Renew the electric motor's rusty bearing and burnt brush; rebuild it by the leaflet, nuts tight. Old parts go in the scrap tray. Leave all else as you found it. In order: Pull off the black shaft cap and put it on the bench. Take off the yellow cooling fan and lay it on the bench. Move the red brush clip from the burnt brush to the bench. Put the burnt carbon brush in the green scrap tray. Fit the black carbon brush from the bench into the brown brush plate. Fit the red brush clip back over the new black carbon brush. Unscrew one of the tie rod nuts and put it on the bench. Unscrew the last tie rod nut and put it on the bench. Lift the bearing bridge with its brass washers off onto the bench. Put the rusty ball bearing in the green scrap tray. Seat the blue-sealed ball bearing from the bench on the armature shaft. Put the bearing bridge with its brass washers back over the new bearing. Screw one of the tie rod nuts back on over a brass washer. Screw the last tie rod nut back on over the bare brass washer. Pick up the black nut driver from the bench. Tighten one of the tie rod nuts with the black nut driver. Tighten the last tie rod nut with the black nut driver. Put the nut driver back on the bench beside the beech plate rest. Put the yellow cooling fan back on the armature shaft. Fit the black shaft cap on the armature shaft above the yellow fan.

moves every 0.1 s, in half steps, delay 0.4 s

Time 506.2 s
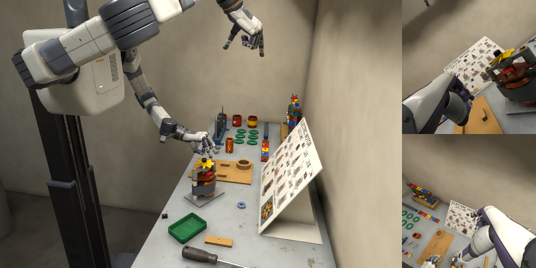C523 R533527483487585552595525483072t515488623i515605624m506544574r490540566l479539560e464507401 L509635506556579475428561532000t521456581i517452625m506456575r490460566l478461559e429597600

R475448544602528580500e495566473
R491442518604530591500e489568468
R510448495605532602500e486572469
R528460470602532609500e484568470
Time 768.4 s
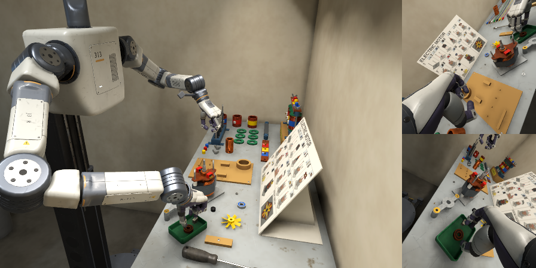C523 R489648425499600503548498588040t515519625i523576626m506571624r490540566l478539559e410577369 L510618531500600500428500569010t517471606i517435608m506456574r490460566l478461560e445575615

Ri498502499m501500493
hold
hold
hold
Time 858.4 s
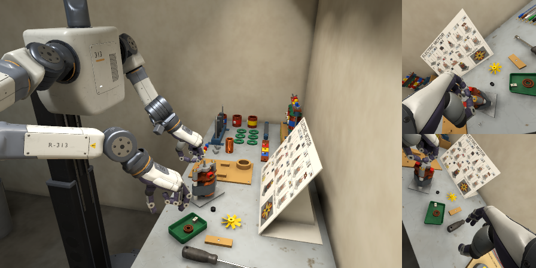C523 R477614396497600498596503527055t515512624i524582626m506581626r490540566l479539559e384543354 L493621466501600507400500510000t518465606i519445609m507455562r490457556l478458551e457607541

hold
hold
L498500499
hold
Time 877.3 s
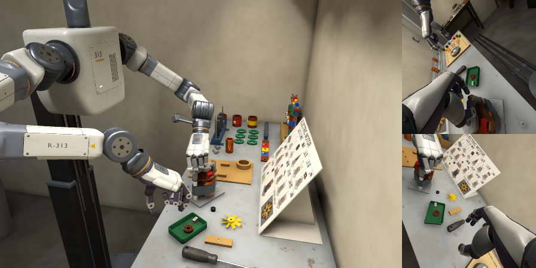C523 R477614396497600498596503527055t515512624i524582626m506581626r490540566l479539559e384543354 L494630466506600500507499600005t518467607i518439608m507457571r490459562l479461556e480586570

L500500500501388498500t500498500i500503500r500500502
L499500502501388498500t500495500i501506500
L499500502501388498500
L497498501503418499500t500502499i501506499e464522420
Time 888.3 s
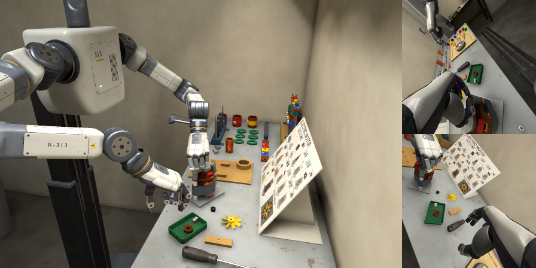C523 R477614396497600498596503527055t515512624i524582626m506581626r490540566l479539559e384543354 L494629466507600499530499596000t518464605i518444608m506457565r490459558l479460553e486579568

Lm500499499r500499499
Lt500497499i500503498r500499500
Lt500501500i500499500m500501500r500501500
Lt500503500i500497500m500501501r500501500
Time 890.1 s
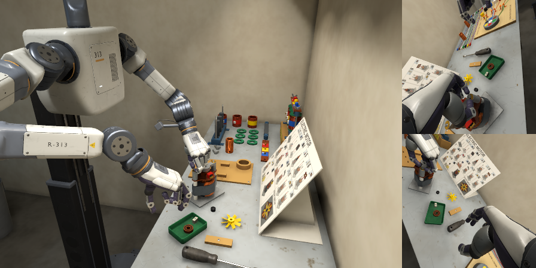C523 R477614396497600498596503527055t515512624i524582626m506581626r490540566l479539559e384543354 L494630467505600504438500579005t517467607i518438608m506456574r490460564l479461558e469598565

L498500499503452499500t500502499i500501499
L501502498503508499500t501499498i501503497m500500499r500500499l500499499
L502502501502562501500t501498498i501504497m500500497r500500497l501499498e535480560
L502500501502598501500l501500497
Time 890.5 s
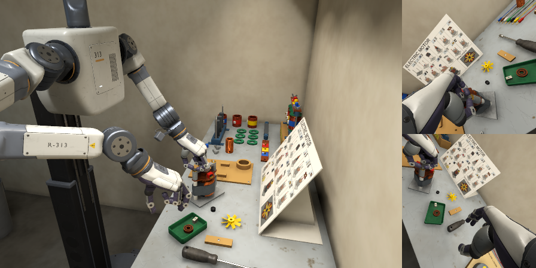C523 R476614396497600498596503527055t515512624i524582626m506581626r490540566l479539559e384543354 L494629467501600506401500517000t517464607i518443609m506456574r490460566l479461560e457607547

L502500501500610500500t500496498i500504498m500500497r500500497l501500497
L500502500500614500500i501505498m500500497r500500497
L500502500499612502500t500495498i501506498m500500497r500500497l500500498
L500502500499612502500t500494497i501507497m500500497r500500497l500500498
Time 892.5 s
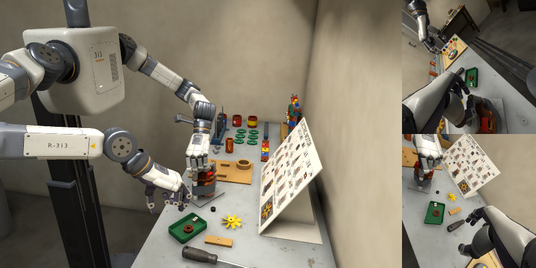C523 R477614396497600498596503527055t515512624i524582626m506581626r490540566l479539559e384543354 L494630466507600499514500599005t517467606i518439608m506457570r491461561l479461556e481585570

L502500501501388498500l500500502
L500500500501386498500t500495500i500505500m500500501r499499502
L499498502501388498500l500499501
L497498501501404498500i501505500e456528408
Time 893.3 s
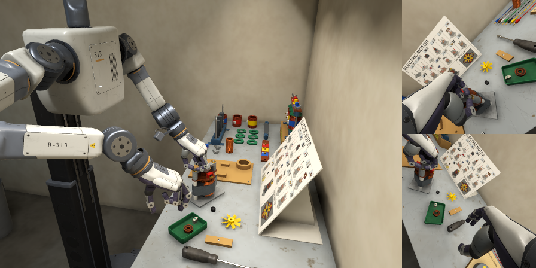C523 R476614396497600498596503527055t515512624i524582626m506581626r490540566l479539559e384543354 L494629467501600506402500520000t517465607i518443608m507457574r490460566l478461559e456608547

L500500500500610500500t500496499m500500497l501500497e559458597
L500502500500612500500i500505498m500500497r500500497
L499502497500614500500t500496499m500500497r500500497l500500498
L499502497499612502500t500496498i501507497m500500497l500500498
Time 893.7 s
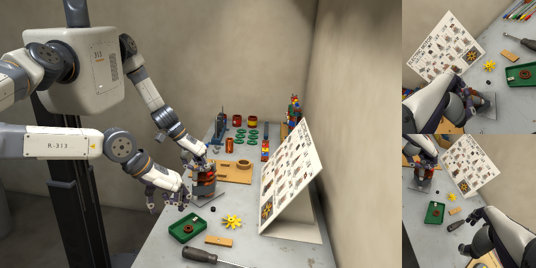C523 R477614396497600498596503527055t515512624i524582626m506581626r490540566l479539559e384543354 L494630467503600507410500543000t518465606i519443608m507457572r490460564l479461558e459606553

L499502497499612502500t500495498m500500497r500499497l500499498
L498502499499610502500t501494497i502507496m500500497l501499498
L498502499499612502500m500500497r500499497l501499498
L498502499499596502500m500500497l500499498
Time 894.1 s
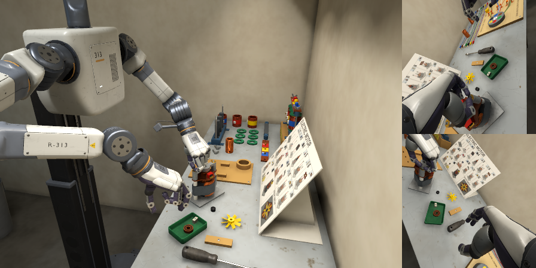C523 R477614396497600498596503527055t515512624i524582626m506581626r490540566l479539559e384543354 L494630466507600503466499594000t517464606i519444608m507457569r490460561l479461555e473594568

L498500499497556501500
L497500501497520501500
Li500507497m500499499r500499499l500499499
Lt501495498
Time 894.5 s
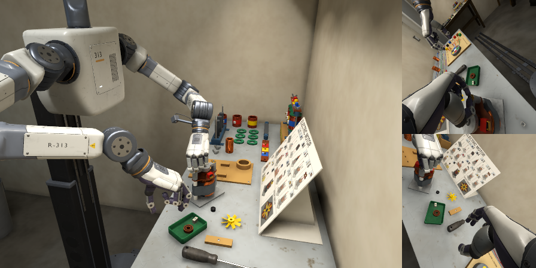C523 R477614396497600498596503527055t515512624i524582626m506581626r490540566l479539559e384543354 L494630466507600498539499592000t518464606i520444608m507457565r490459558l479459553e485582567

Li500506497
L500502500t501498499i501502499
Lt500501500i500499500m500501501r500501501l500501501
Lt500503500i500497500
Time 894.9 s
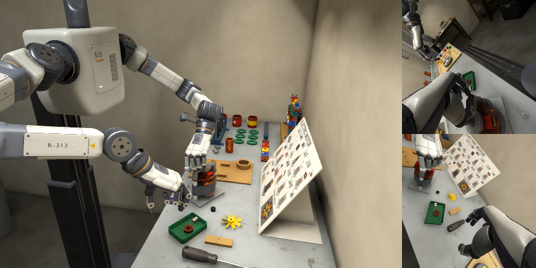C523 R477614396497600498596503527055t515512624i524582626m506581626r490540566l479539559e384543354 L494629466506600496547501588000t517464606i519444608m507456563r490458557l478458551e485582566

Li500497500
hold
L500500500501498498500t500500501i500497500m500500503r500500502l500500502
L500500500503466499500i499498500m500500506r500500504
L501500503502426501500m500500506r500501503l501502503
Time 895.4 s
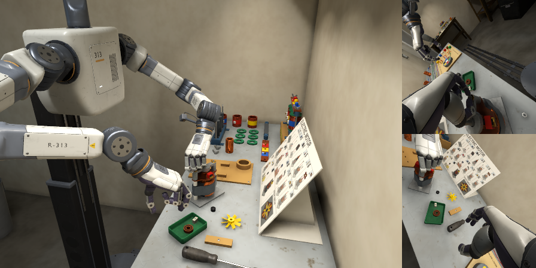C523 R477614396497600498596503527055t515512624i524582626m506581626r490540566l479539559e384543354 L494630466506600496547500588002t517466606i519442608m507457564r490459557l478459552e485582566

L501500503500402500500m500500506r500499504l501501503e455540528
L501500503498396499500r500499504l500500503
L500498500498392499500m500500503r500500504l500500503
L500498500499390497500
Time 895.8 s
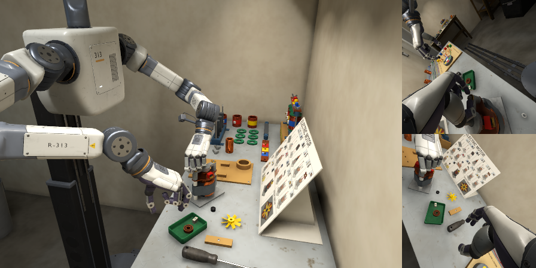C523 R477614396497600498596503527055t515512624i524582626m506581626r490540566l479539559e384543354 L494630466507600499533499594004t517467607i519439608m507457568r490459560l478459554e483583569

L500500500501388498500
L500500500501388498500t500499500i500501500r500500501l501501501
L499500502500388500500t500495500i500505500
L499500502502388501500e447542397
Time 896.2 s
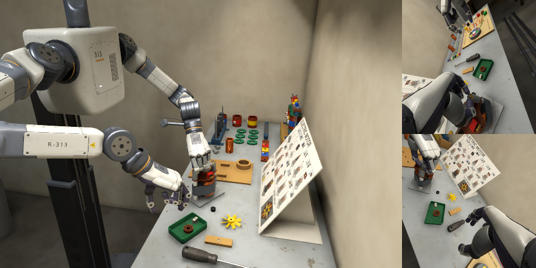C523 R477614396497600498596503527055t515512624i524582626m506581626r490540566l479539559e384543354 L494630467506600503461500592004t517467607i518439608m507457573r490459565l478460558e471595568

L497500501503414499500t500501500i500505500
L498500499503456499500t500501499i500501499
L500502500503516499500t501498498i501503498m499500499r500500499l500500499
L502504501502568501500t501497498m500500497r500500497l500499498
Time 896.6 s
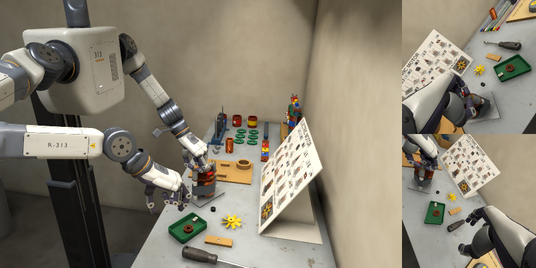C523 R477614396497600498596503527055t515512624i524582626m506581626r490540566l479539559e384543354 L494630467502600505408500539001t517465607i518442608m507457574r490460566l479461559e459606551

L502502501502600501500t501497498i501504498l500500497e552464595
L502502501500612500500t500496498m500500497r500500497l500500497
L500502500500614500500t500495498i501505498m500500497r500500497l500500498
L500502500499612502500m500500497l501499498
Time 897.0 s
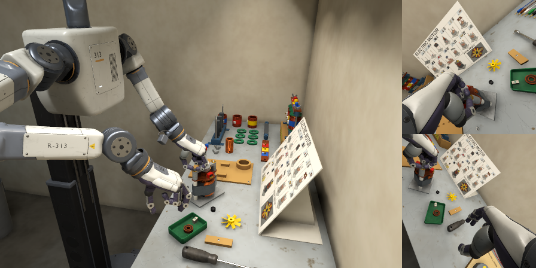C523 R477614396497600498596503527055t515512624i524582626m506581626r490540566l479539559e384543354 L494630467502600507403501523000t518465606i519443608m506457573r490460565l479461559e459606551

L500502500501612503500t500494497i501506497m500500497r500500497l501499498
L500502500499612502500
L500502500499610502500t501493497i501507497m500500497r499500497l500500498
L500502500499608502500
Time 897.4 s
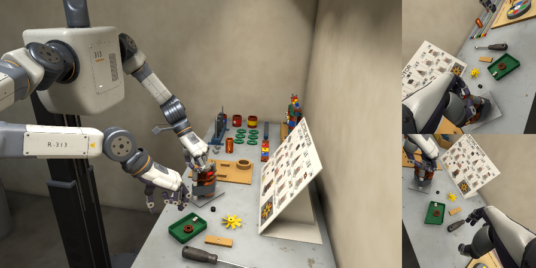C523 R477614396497600498596503527055t515512624i524582626m506581626r490540566l479539559e384543354 L494630466507600504445500584000t518465606i519443608m506457569r491460561l479461555e471595567

L500500500497586501500t500497499i500504499m500500499r500500499
L500500500497546501500t500501500i499500500m500500502r501500501l500500501
Lt500502500i500498500
Lt500503500i500497500
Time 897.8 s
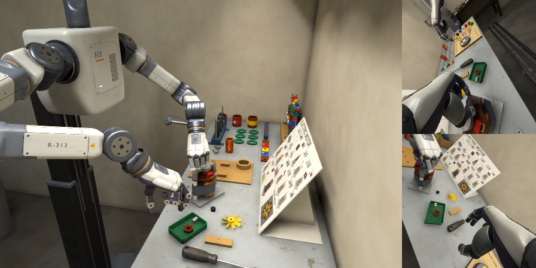C523 R477614396497600498596503527055t515512624i524582626m506581626r490540566l479539559e384543354 L494630466507600500519499598000t517465606i519443608m507457566r490460559l479460553e484582568

Lt500502500
L501500498
L501500498500478500500i500498500m500500502r499500502l500500502
L500500500500440500500i499498500m500500504r499500503l500501504e472526524
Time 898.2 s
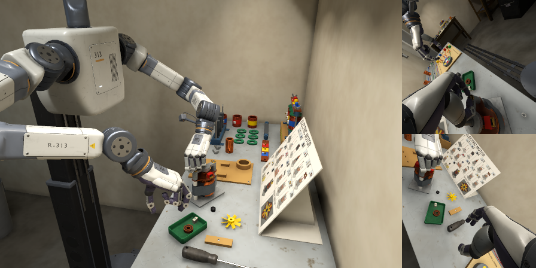C523 R477614396497600498596503527055t515512624i524582626m506581626r490540566l479539559e384543354 L494630466507600497546500589001t517466606i519442608m507457567r491460559l479460553e486580566

L499502502500408500500m500500505r499500504e445556526
L499500504500392500500m500500504r500500504l501501504
L499498502500388500500m500500503r500500502l500500502e431572491
L502498501501388498500r500500502l500500502
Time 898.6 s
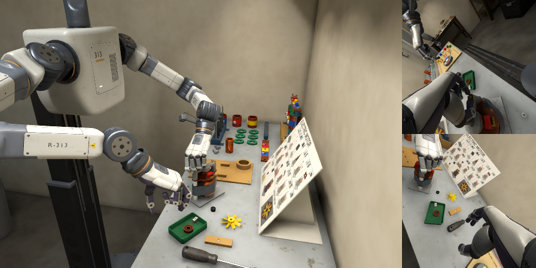C523 R477614396497600498596503527055t515512624i524582626m506581626r490540566l479539559e384543354 L494630466507600498537500593004t517467606i519440608m506457568r491460560l478460555e484582568

L502500501501386498500l500500501
L502500501501386498500
L499500502501386498500t500495500i500505500r500500501
L497500501501388498500
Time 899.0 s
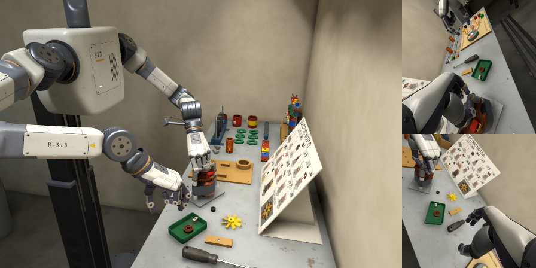C523 R477614396497600498596503527055t515512624i524582626m506581626r490540566l479539559e384543354 L494630467506600503466500594005t517467606i518439608m507457573r490460564l479461559e471596568

L497498501501408498500i500505500e459526412
L497500501503448499500t501502500i501505500
L500502500503502499500t501502499i500502498
L503504499502558501500t501499498i501504497m500500499r500500498l500500498
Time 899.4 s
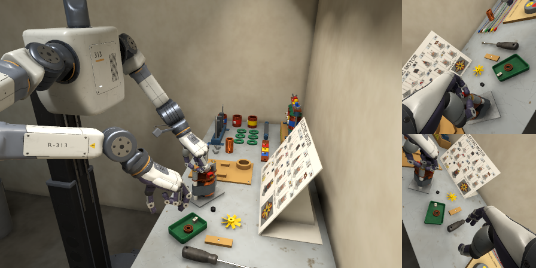C523 R477614396497600498596503527055t515512624i524582626m506581626r490540566l479539559e384543354 L494630467502600506409500542002t517465606i518441608m507457574r490460566l479461560e457607551

L502502501502596501500m500500497r500500497l501500497
L499500502500610500500t501496499i501504499e559456597
L500500500500612500500t500496499i501505498m500500497r500500497l501499497
L499502497499614502500t500496499i501506497m500500497r500500497
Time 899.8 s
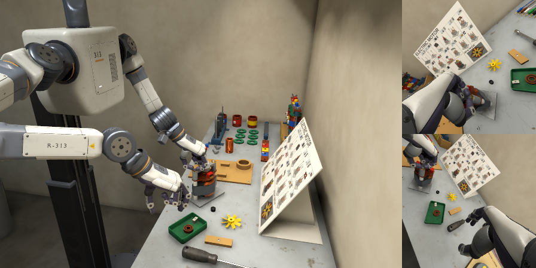C523 R477614396497600498596503527055t515512624i524582626m506581626r490540566l479539559e384543354 L494630467502600507402500520001t517466606i518444608m507457574r490460566l479461560e457607549

L499502497499612502500t500495498i501507496m500500497l500500498
L498502499499612502500m500500497r500500497l500500498
L498502499499612502500t500494498i501508496m500500497l500499498
L498502499499612502500m500500497r500499497l500499498
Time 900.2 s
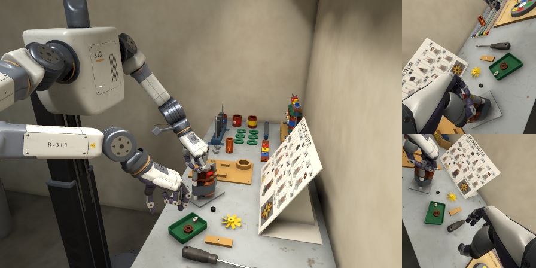C523 R477614396497600498596503527055t515512624i524582626m506581626r490540566l479539559e384543354 L494630467506600505442500581000t518464605i519444608m507457570r490460562l479461556e470597566

L498500499497594501500
L498500499497552501500m500499498l500499498
Lm500499498r500499499
hold
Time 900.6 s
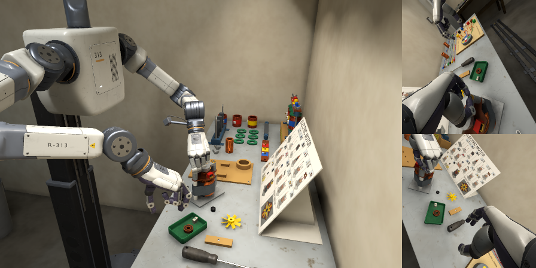C523 R477614396497600498596503527055t515512624i524582626m506581626r490540566l479539559e384543354 L494630466507600500516499599000t518464606i518444608m507457566r490460559l479460553e483584568

hold
Lt500495498i501506497m500499499r499499499
Lt500498499i500502499m500499500r500500499
Lt500501500i500499500m500500501r500501500
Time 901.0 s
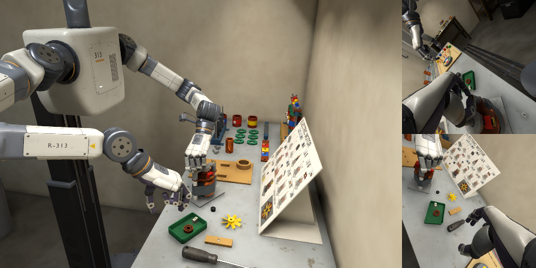C523 R477614396497600498596503527055t515512624i524582626m506581626r490540566l479539559e384543354 L494630466506600497546500589000t518464606i518444608m507456564r490459557l478459551e485582566

Lt500503500i500497500m500501501r500501501
Lt500504500i499496500
Lt500502500
L500500500500496500500i499497500m500501504r500500502l500501501
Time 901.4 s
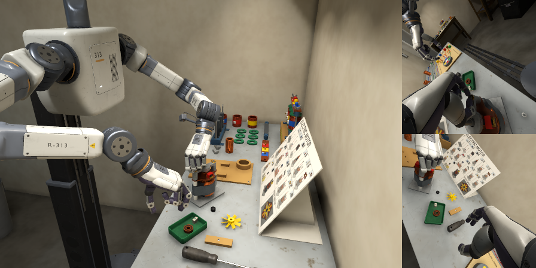C523 R477614396497600498596503527055t515512624i524582626m506581626r490540566l479539559e384543354 L494630466506600497546500589000t517465606i518444608m507455563r490459556l478459551e485582566

L502500501500464500500m500500506r500501506l500502505
L501500503500424500500i500499499m500501507l500501504
L501500503500400500500t500500501m500500506e455540528
L499500502498396499500r500500502l501500502
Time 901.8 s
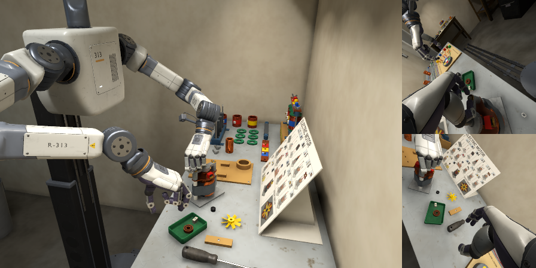C523 R477614396497600498596503527055t515512624i524582626m506581626r490540566l479539559e384543354 L494630466506600497545500589004t517467606i518440608m507456564r490459558l478459551e485582566

L500500500500392500500r500500502
L500498500501390498500m499499502r500500502l500500502
L500498500501388498500r500500502l500500502
L499500502501388498500t500498500i500502501l500501503
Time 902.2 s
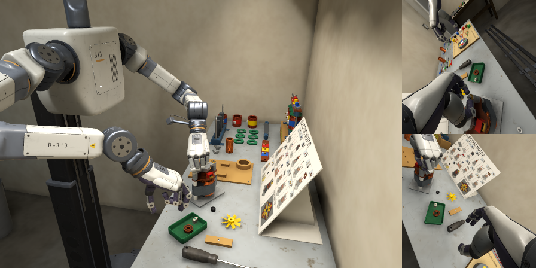C523 R477614396497600498596503527055t515512624i524582626m506581626r490540566l479539559e384543354 L494630466507600501487500599005t517467606i518438608m507457572r490460563l478460556e477589571

L499500502501388498500t500495500i500505501
L499500502503388499500
L497500501503418499500t500499500i501506500
Lt501501499i501502498
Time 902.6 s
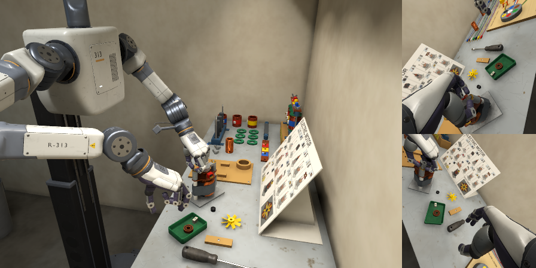C523 R477614396497600498596503527055t515512624i524582626m506581626r490540566l479539559e384543354 L494630467504600505422500562005t517467607i518438608m506456574r490460566l479461559e465602560

L502502501502522501500t501499498i501503497m500500498r500499499l500499498e516492521
L503502499502572501500i501503497m500500497r500500497l501500497
L502502501500602500500t500497498i500504498l501500497
L500500500500612500500t500496498m500500497r500500497l501500497e559450597
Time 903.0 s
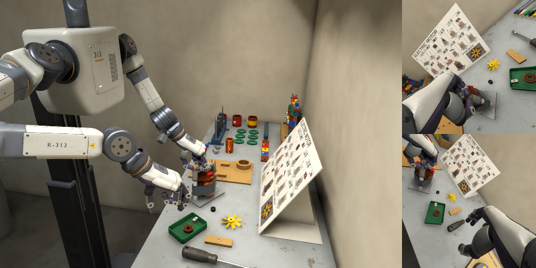C523 R476614396497600498596503527055t515512624i524582626m506581626r490540566l479539559e384543354 L494629467501600507401500511000t517465607i519443609m506456574r490460566l479461560e456608545

L500500500500614500500t500495498i500505499m500500497r500500497
L500502500500614500500t500495498i501506498m500500497r500500497l500499498
L498502499499612502500t500494498i501507497m500500497r500500497l500499498
L498502499499612502500t500493497m500500497l500499498
